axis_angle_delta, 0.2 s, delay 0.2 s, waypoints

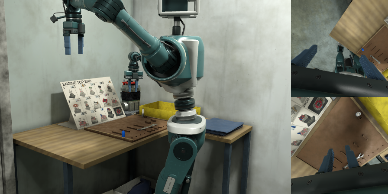R 342 -388 1028, 2 1 -100, -85 -53 -3, 30. L 430 231 1283, 0 0 -100, 0 -100 0, 110. Base. Camera -165 1453 1330, 22 -96 -18, -97 -23 2

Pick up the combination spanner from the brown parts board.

right position: -2.2 4.0 -2.1; rotation: 0.02 0.01 1.00 28.8
base: 0.1 0.0 0.0
